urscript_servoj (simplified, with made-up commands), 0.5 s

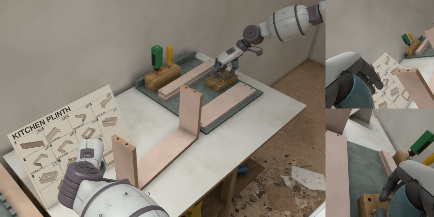R joints 87 67 -106 78 132 -29 -63, 699 -506 77, 8 2 -100, 74 67 7, 5, tips 24 40 133, 27 77 135, 8 54 92. L joints 90 76 -90 92 140 -36 -65, 707 420 300, 26 -30 -92, -60 70 -39, 50, tips 21 -23 153, 30 -94 154, 6 -93 155. Torso joints 546. Base. Camera 189 902 1078, 40 -66 -63, -85 -52 0
right: servoj([1.5235, 1.1769, -1.8505, 1.3543, 2.2998, -0.5022, -1.1058])
right: rq_move(245)
right: set_thumb([0.024, 0.040, 0.133])
right: set_index([0.027, 0.077, 0.135])
right: set_middle([0.008, 0.054, 0.092])
left: servoj([1.5722, 1.3268, -1.5642, 1.6075, 2.4440, -0.6212, -1.1411])
left: rq_move(148)
left: set_thumb([0.021, -0.023, 0.153])
left: set_index([0.030, -0.094, 0.154])
left: set_middle([0.006, -0.093, 0.155])
set_torso([0.546])
set_base([0.000, 0.000, 0.0000])

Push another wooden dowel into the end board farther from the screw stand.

right: servoj([1.4417, 1.1527, -1.7953, 1.3089, 2.3547, -0.4979, -1.1877])
right: rq_move(244)
left: servoj([1.5716, 1.3274, -1.5640, 1.6078, 2.4448, -0.6210, -1.1424])
left: rq_move(147)
left: set_thumb([0.022, -0.023, 0.153])
set_base([0.000, 0.000, 0.0001])
